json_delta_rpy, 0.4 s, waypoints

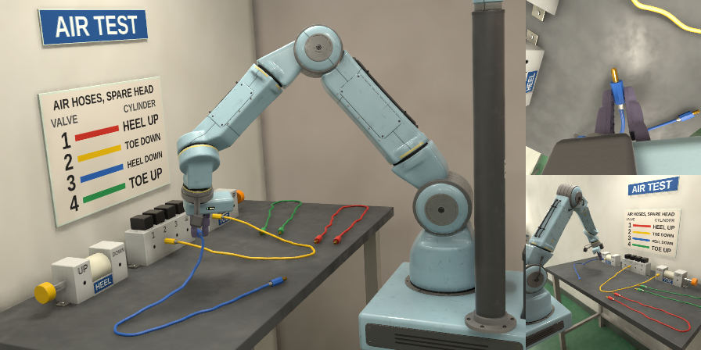R 570 157 932, 25 -21 -95, -72 -69 -4, 13. Base. Camera -247 1396 1346, 45 -87 -20, -89 -45 -7

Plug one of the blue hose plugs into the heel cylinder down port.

{"arm": {"position": {"x": 67.4, "y": 41.7, "z": -2.2}, "rotation": {"roll": 0.8, "pitch": -1.0, "yaw": 25.6}, "grip": 0.01}, "base": {"forward": 0.0, "left": -0.2, "turn_left": 0.0}}
